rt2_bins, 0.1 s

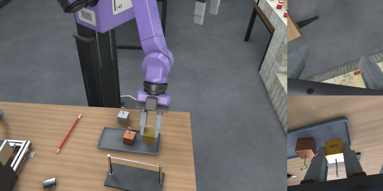R 554 -393 53, 21 -42 -88, 90 44 0, 32. L 508 -30 288, 0 0 -100, 0 100 0, 94. Camera 852 -794 629, -47 59 -65, 78 63 0

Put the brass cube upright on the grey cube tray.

0 128 128 124 128 128 128 255 128 128 128 128 128 128 0
